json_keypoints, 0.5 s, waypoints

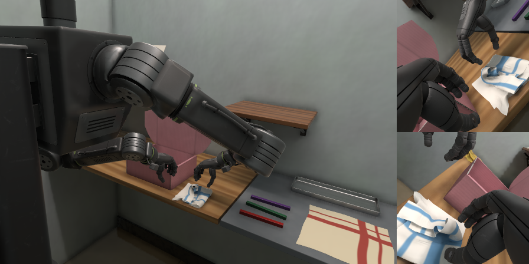R 482 -148 65, 0 20 -98, 0 98 20, 40, tips 13 13 104, 18 66 105, 3 65 105, -10 66 102, -24 67 92. L 376 -59 101, 26 0 -97, -94 22 -26, 33, tips 13 -17 104, 18 -62 105, 3 -62 105, -11 -62 102, -23 -64 92. Base. Camera -299 -541 528, 84 46 -29, 50 -86 7
{"right": {"points": [482.3, -171.8, 182.5, 482.2, -177.8, 59.0, 482.1, -118.9, 70.7], "thumb": [12.6, 13.0, 104.3], "index": [17.6, 65.8, 105.2], "middle": [3.3, 65.5, 105.1], "ring": [-10.4, 66.2, 102.1], "little": [-23.6, 67.2, 91.8]}, "left": {"points": [344.5, -58.6, 217.1, 351.0, -52.8, 94.5, 400.7, -64.3, 108.0], "thumb": [12.7, -16.7, 104.0], "index": [17.7, -62.2, 105.0], "middle": [3.3, -61.8, 105.1], "ring": [-10.7, -61.8, 102.4], "little": [-23.2, -63.5, 91.8]}, "base": [0.0, 0.0, 0.000]}

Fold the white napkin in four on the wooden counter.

{"right": {"points": [477.2, -134.4, 177.5, 477.7, -152.8, 55.2, 477.6, -93.0, 61.0], "thumb": [12.7, 12.8, 104.3], "index": [17.5, 65.8, 104.8], "middle": [3.3, 64.9, 104.8], "ring": [-10.4, 66.6, 102.1], "little": [-23.5, 67.3, 91.7]}, "left": {"points": [344.4, -58.6, 217.0, 351.0, -52.8, 94.4, 400.6, -64.2, 107.9], "thumb": [12.6, -16.1, 104.0], "index": [17.3, -62.5, 105.1], "middle": [3.2, -61.7, 105.1], "ring": [-10.8, -62.6, 102.8], "little": [-23.9, -63.4, 91.6]}, "base": [-0.1, 0.0, 0.000]}
